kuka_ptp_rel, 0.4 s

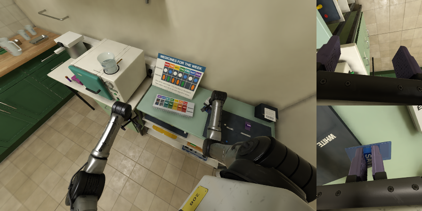R joints 1 11 58 98 5 -108 31, 238 -601 977, 0 -1 -100, 100 4 0, 12. L joints 51 -1 -64 74 45 -100 62, 512 -76 1077, 0 0 -100, 0 100 0, 94. Torso joints 581. Base. Camera 209 -45 1714, 37 -34 -87, -67 -74 0

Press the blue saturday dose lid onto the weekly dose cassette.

R: PTP_REL {A1 -0.03, A2 2.66, A3 -14.54, A4 -0.80, A5 4.67, A6 0.77, A7 -16.78}
R: GRIP(0.0)
